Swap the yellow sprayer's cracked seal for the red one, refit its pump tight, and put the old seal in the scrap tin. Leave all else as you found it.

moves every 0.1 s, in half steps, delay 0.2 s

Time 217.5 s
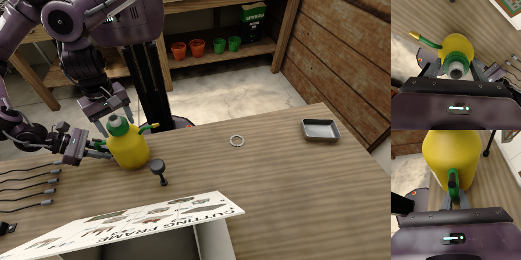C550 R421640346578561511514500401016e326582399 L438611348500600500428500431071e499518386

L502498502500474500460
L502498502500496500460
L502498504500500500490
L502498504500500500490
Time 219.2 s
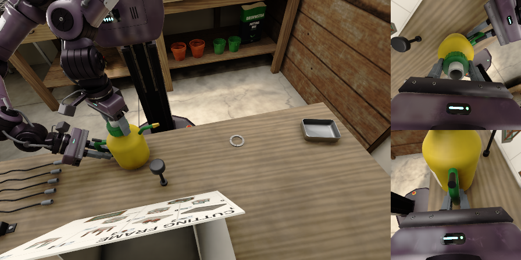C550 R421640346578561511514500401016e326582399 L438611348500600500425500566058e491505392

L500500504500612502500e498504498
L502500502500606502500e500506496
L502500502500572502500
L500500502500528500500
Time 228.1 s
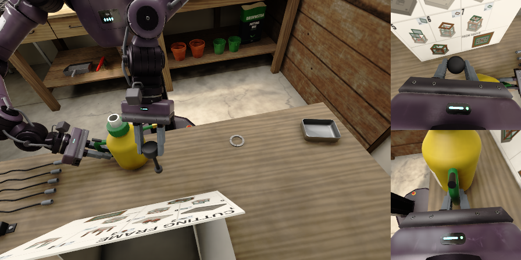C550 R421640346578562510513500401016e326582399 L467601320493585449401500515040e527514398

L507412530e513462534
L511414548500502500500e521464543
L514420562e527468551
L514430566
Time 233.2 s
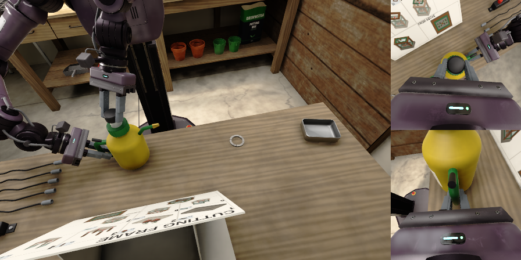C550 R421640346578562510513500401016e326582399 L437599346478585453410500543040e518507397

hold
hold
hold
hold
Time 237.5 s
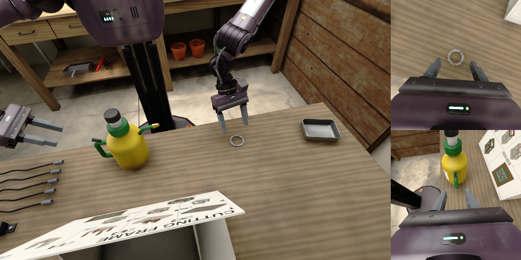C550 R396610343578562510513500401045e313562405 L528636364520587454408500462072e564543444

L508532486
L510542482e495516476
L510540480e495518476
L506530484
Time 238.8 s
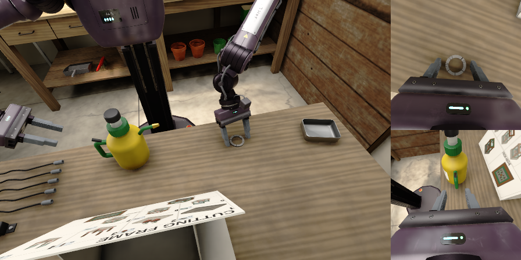C550 R396609343578562510513500401045e313562405 L530647358519587454408500462072e563546438

L502498504500500500460
L500498502500500500490
L502488502500500500490
L506466502500500500490
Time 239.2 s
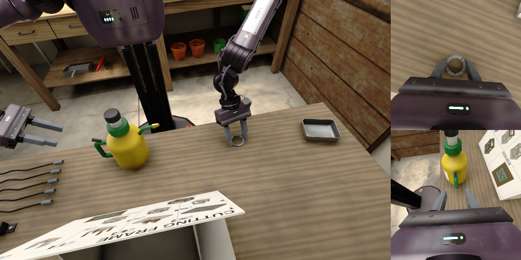C550 R396610342578562510513500401045e313562405 L530647358519587454408500462050e563546438

L522452505500502500500
L548450509500504500500
L576460512500508500500
L602474515500510500500
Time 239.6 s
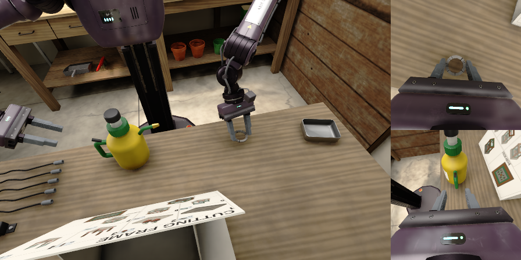C550 R395610342578562510513500401045e313562405 L534640358519587454407500463050e564545443

L614484515500512500500
L616488517500512500500
L616486517498512500500
L616486517498512500500
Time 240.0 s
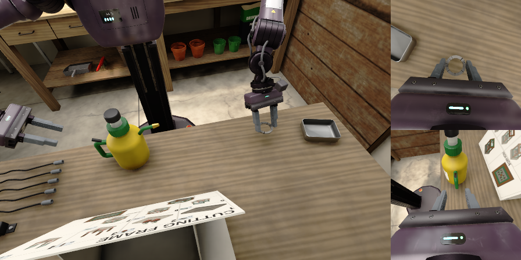C550 R396609343578562510513500401045e313562405 L556635362515587453404500471050e565545460

L614486517500512498500
L614488517500512498500
L606488515500510500500
L590490512500510500500
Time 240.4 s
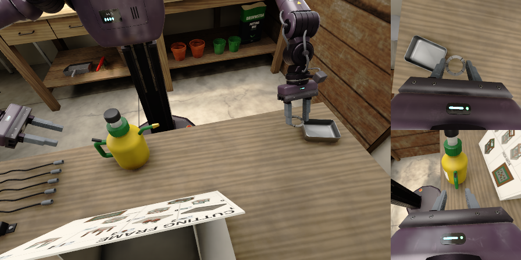C550 R396609343578562510513500401045e313562405 L582632365510587451402500480050e564546469

L568492510500508498500
L544500507500504498500
L522502505
L508500504
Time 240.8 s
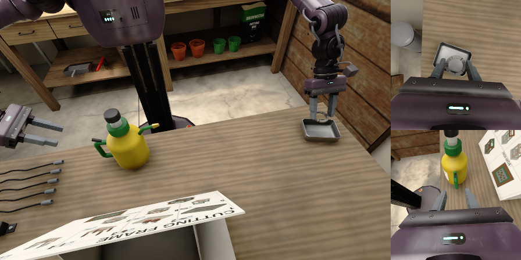C550 R396609343578562510513500401045e313562405 L601631367507587451401500486050e564546466

hold
hold
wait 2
L496496500
hold
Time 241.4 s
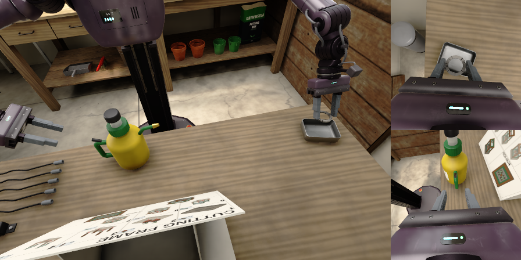C550 R396609343578562510513500401045e313562405 L603631368507587451401500487050e564546465

hold
hold
L498512484500502500500
L499526470
L499538474500500500500
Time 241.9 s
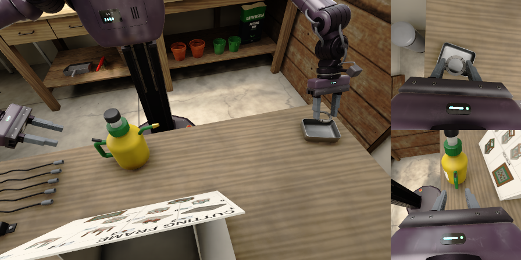C550 R396609343578562510513500401045e313562405 L602631367507587451401500487050e564546465

L498544486
L500542496
L500536502
L498526504
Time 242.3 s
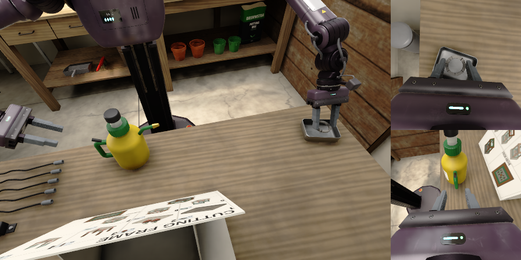C550 R396610342578562510513500401045e313562405 L602639362506587451401500487050e565546457

L498516502
L498508502
hold
hold
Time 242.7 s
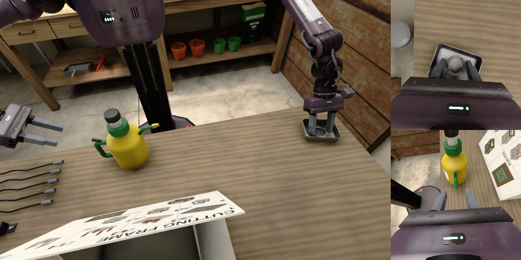C550 R396609343578562510513500401045e313562405 L603646362507587451401500487050e565548454

hold
L498496502500500500510
L498496502500500500507
hold
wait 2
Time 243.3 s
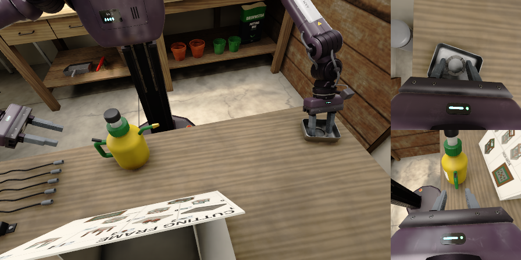C550 R396609343578562510513500401045e313562405 L602646362506587451401500487050e565548454

hold
L500494502
L500476502
L498454500
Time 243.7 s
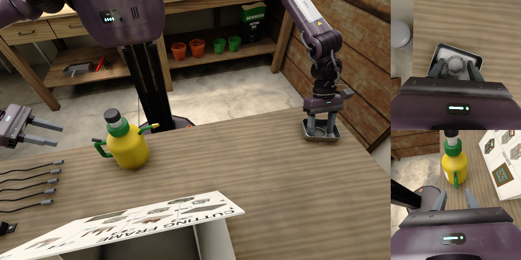C550 R396609343578562510513500401045e313562405 L602646362506587451401500487057e565548454

L498438504
L498428508
L496422520
L493418532500500500523
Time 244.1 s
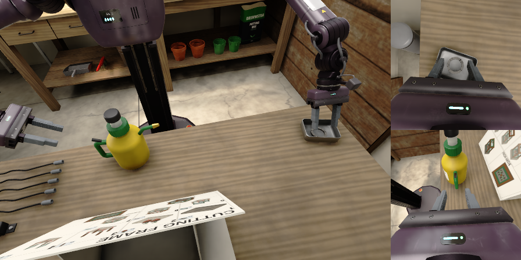C550 R396609343578562510513500401045e313562405 L603635362507587450401500487057e565546458

L495420540
L493428542
L493444532
L496464520
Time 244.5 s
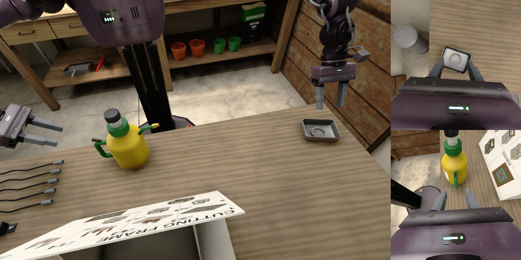C550 R396609343578562510513500401045e313562405 L602618369507586450401500487061e564545469

L498482510
hold
hold
hold
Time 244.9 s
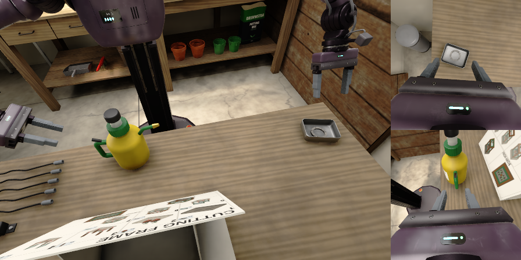C550 R396609343578562510513500401045e313562405 L601612373507587450401500487080e563545474

hold
hold
hold
hold
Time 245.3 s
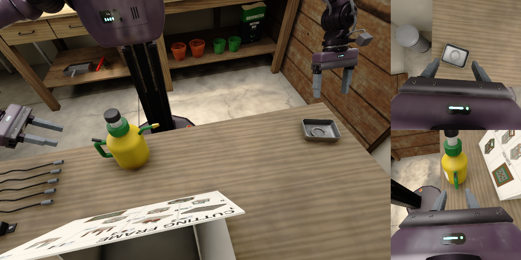C550 R396609343578562510513500401045e313562405 L601612373507587450401500487080e563545474

hold
hold
hold
hold
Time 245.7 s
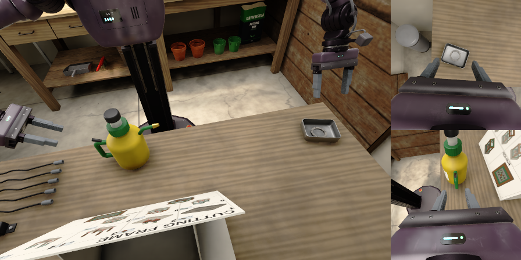C550 R396609343578562510513500401045e313562405 L601612373507587451401500487080e563545474

done
